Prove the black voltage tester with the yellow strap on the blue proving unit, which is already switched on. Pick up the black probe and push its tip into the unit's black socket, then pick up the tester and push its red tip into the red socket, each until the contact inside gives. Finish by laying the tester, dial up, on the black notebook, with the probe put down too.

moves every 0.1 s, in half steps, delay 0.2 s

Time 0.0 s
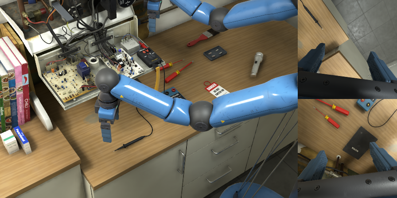C546 R516802649500600500482500402094e582768610 L478800494500600500482500402094e552767480

hold
R501498496501504504500
R501494490504508509500
R500492484508512515500
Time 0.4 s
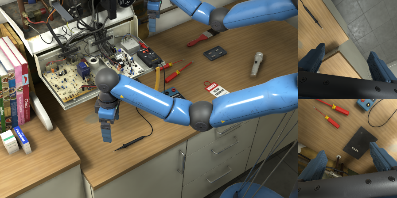C546 R516802649499600500481500402094e582768610 L478800494500600500482500402094e552767480

R500488477511518522497
R500484471512522526500 L502498499
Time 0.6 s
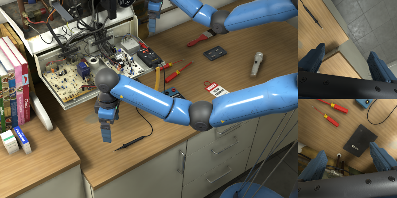C546 R516801647493600503476502403094e584772608 L478800494500600500482500402094e552767480

R501480467514524526500
R502478455514524525500
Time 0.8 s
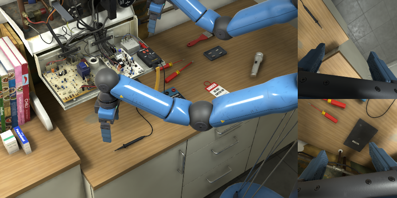C546 R516800644484598509468503405091e588778604 L478800494500600500482500402094e552767480

R503474443512526524495
R502468430511526522500
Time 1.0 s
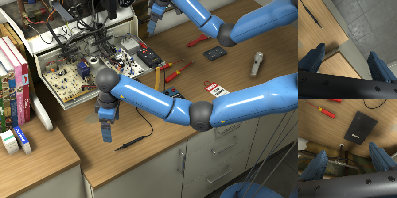C546 R516797639475596516458505409091e591783599 L478800494500600500482500402094e552767480

R504464416511526520500
R502464407512526518500
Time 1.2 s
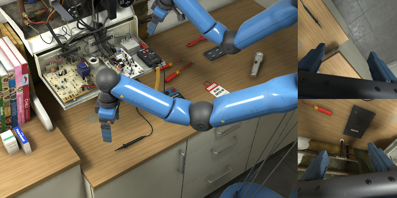C546 R516794632469592523449504414086e594787593 L478800494500600500482500402094e552767480

R500468402510526517500
R494474401508526515500
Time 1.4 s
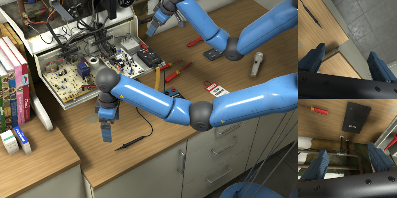C546 R517790621465589531440504420086e596790587 L478800494500600500482500402094e552767480

R490482400509524513497
R486486401509524511497
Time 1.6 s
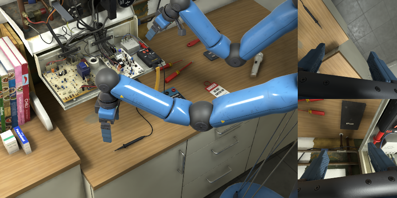C546 R516787610463585537432503427086e596791580 L478800494500600500482500402094e552767480

R486490401509524511497
R486492413508520510500
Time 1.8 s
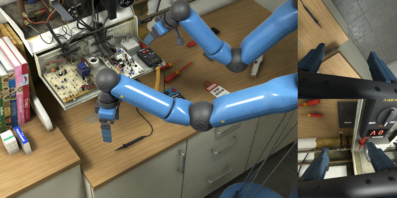C546 R515785599463582544425502434086e596791573 L478800494500600500482500402094e552767480

R489494433504514507500
R494496461503508503500
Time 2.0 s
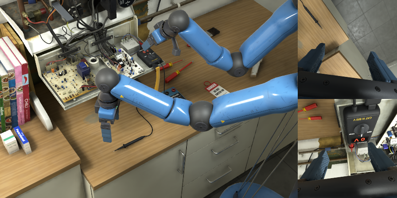C546 R514784589464579550420501440083e595790566 L478800494500600500482500402094e552767480

R499498487502504501500
hold
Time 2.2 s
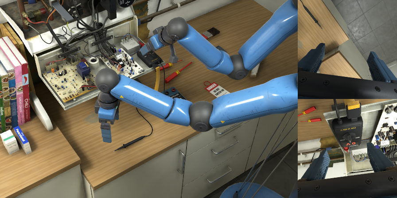C546 R513784583464577552418500443083e594790563 L478800493500600500482500402094e552767480

hold
hold
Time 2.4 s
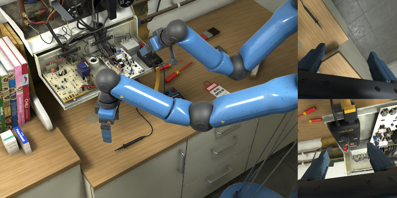C546 R513783583465577553417500444083e594789563 L478800494500600500482500402094e552767480

hold
R500502500498500499500
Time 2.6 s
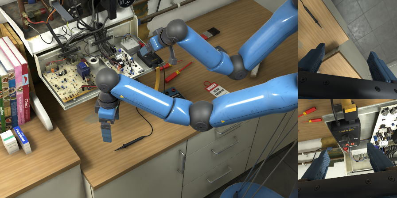C546 R513784584465577552417500444083e594789563 L478800494500600500482500402094e552767480

R493510504495500496500
R487520511491500495497
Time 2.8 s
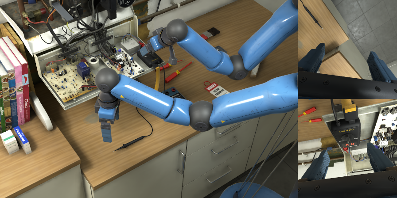C546 R513784583465578552417500444083e594789563 L478800494500600500482500402094e552767480

R486532513488500492500
R487540511486500490500
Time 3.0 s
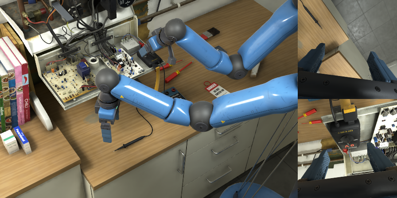C546 R511786584466580549417500444083e593789565 L478800493500600500482500402094e552767480

R492536506488500492500
R497528503491500495500
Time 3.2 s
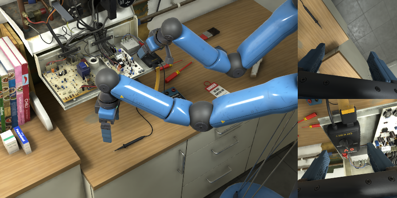C546 R510791586470584545417500444080e592788566 L478800494500600500482500402094e552767480

R502514501495500496500
hold
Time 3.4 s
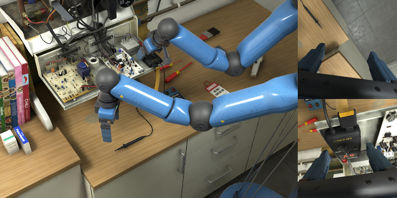C546 R509794586472586542417500444080e592788567 L478800494500600500482500402094e552767480

hold
R500500500500500500460
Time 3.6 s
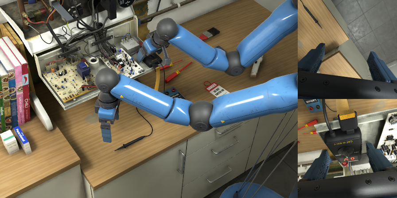C546 R509794586472587541417500444080e592788568 L478800494500600500482500402094e552767480

R500500500500500500460
R500500500500500500460
hold
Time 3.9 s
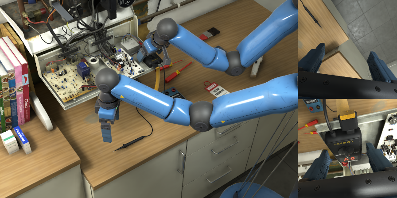C546 R509794586472587541417500444080e592788568 L478800494500600500482500402094e552767480

R500500500500500500460
R500500500500500500490
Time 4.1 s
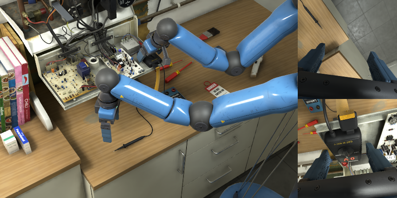C546 R509794586472587541417500444065e592788568 L478800494500600500482500402094e552767480

R500500500500500500490
R500500500500500500490
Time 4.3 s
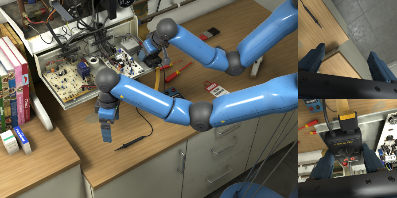C546 R509795586472587541417500444061e592788568 L478800494500600500482500402094e552767480

hold
hold
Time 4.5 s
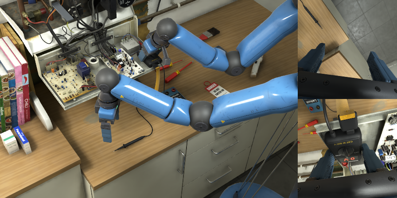C546 R509795586472587541417500444061e592788568 L478800494500600500482500402094e552767480

hold
hold
hold
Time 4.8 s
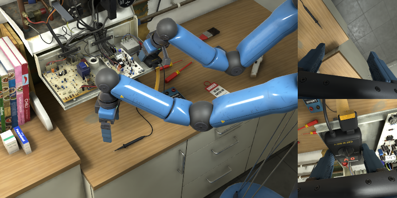C546 R509795586472587541417500444061e592788568 L478800494500600500482500402094e552767480

hold
hold
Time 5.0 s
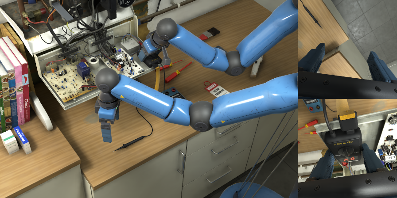C546 R509795586472587541417500444061e592788568 L478800494500600500482500402094e552767480

hold
R503480497507500506500 L501502502499498502500
R509462496509500511500 L504504507499496502497
R523462506502504517500 L509506511499494504500
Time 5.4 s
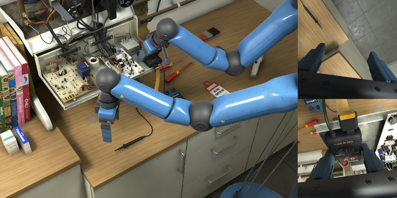C546 R509793586471585543417500444061e592788567 L478800494499600500483500402094e553767480

R536472520491508525500 L513508514498492506493
R541484532482510526500 L516510519498490508500
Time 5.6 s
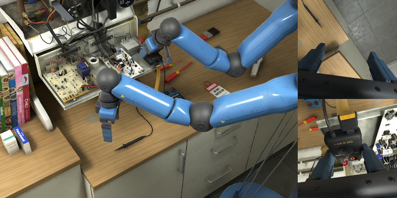C546 R511789586466583544417495445061e594790567 L478801495498600500485499401094e554769481

R542492536479510525500 L516512525498488508496
R539500533475510524500 L517516528500488508500
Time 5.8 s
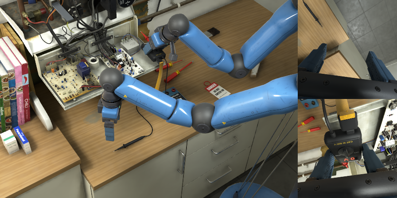C546 R516787590459582540416483449061e599793570 L480803497495600499489498401087e556771482

R534504528472512519500 L516518525499488510495
R527504524471514515500 L516516523497486510500
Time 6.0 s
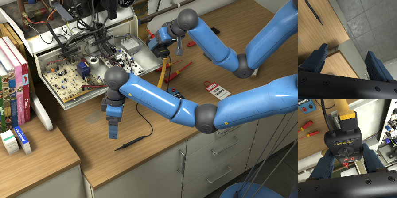C546 R520787594453581534416470454061e604796573 L482804500492600498493497400084e559774483

R521506520470514511500 L516516523498486508495
R518508517469512508500 L516516523500488508500
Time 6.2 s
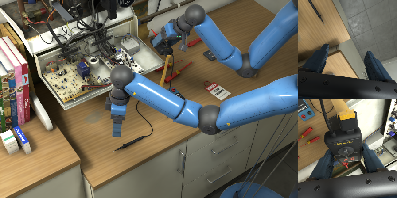C546 R523788597450582527416461463061e608798576 L484806503489599496499496400079e562777485

R514510516467512506500 L516516523499488510495
R511510513466514503500 L518516526497486510500
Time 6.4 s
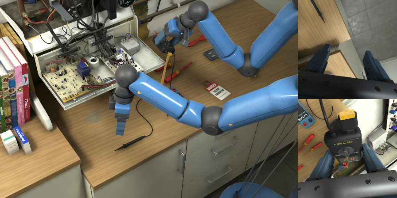C546 R525789599448583519416454472061e610798578 L485808505486599496504496400074e565779486

R508510510466514501500 L518516526497486510493
R504510509467512499500 L516516525497488510500
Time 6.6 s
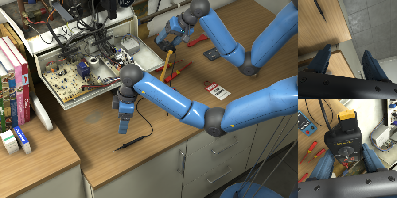C546 R526790600448585511415450483061e610798581 L487810508482598494510495401069e568782487

R504510509467512499500 L516516523498488508493
R504510507467512499500 L516516523500486508500
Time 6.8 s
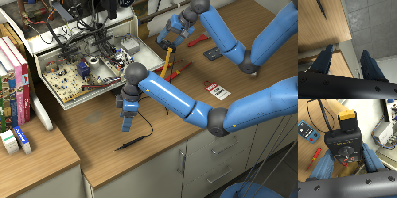C546 R527792601449586502414449494061e610798583 L489812511479597492515495401062e571784488

R506510508467512499500 L518516524499486510494
R509508513467514499500 L518514524497486510500
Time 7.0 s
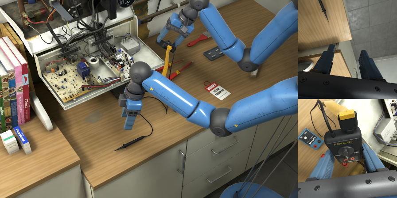C546 R527793602449586493414449505061e611798586 L491814514476597490520495402055e573785490

R511506513465514499500 L518514524497488510496
R511504513465512499500 L516516523497488510500
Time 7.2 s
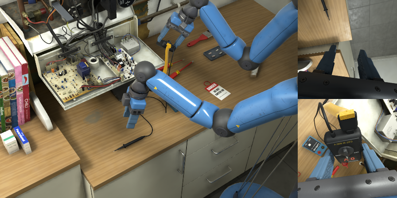C546 R528794604449585485414451516061e612798588 L493816517473596488526495403049e576787491

R512504516467512499500 L516516523500486508497
R514504518467514499500 L518516524500486508500
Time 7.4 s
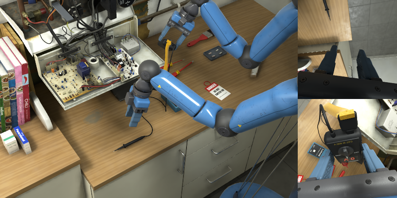C546 R529795605449582476415455526061e613798590 L494817519470594485530495405045e578788492

R516504519468514497500 L516514523497488510500
R517500521468514497500 L518514524497488510500
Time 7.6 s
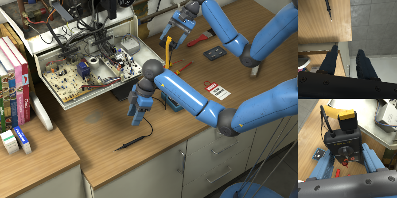C546 R530795607448579468416459536061e614798592 L496819522468593483536496407042e581789493

R521500522467514499500 L518516524498486508500
R522500525467514499500 L518516524498486508500
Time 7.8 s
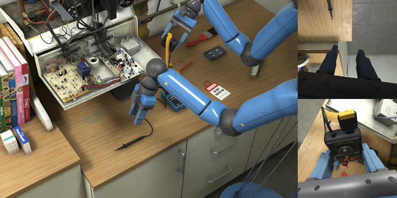C546 R532796609447575461418465546061e616798594 L498821525465592481540496409042e583790494

R522498525467514499500 L518514524499488510500
R522496527467514499500 L516514523499488510500
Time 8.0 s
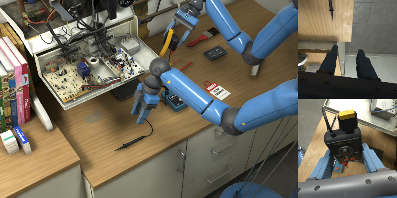C546 R535796612445570455421472554061e618799596 L500823528464591478545497411042e584790496

R524496527467514499500 L515514521498488508500
R524498527467514499500 L516512519498490508500
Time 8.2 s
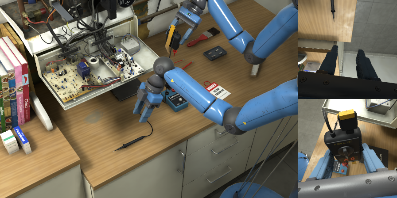C546 R537796615443564449424480562061e620799597 L502825530461589476550498413042e586791497

R522498527469514500500 L512510516500490506500
R517496521475510499500 L509508511499494504500
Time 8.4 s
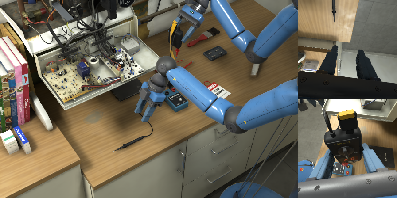C546 R540796618440558445427489568061e622799598 L503826533460588473553499415042e587791498

R513498514482508499500 L507504506499496504500
R507498506 L503502503
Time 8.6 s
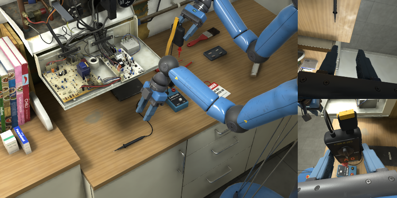C546 R542795621438552442430496571061e624799599 L504827534459587472556499417042e588791499

hold
R501498498500500500500
